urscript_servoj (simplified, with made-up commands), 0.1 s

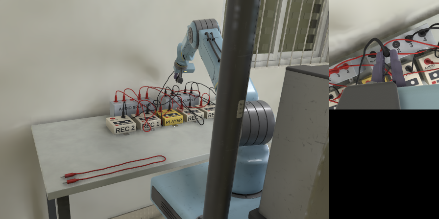R joints 16 56 -9 60 15 30 -29, 805 -257 194, 62 -16 -77, -25 -97 0, 10. Torso joints 521. Base. Camera -409 529 519, 81 -48 -33, -50 -87 5
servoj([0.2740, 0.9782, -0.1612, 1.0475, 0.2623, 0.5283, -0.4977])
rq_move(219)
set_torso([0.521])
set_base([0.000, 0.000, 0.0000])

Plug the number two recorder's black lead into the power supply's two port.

servoj([0.3346, 1.0618, -0.0945, 0.9303, 0.2803, 0.4981, -0.5562])
rq_move(253)
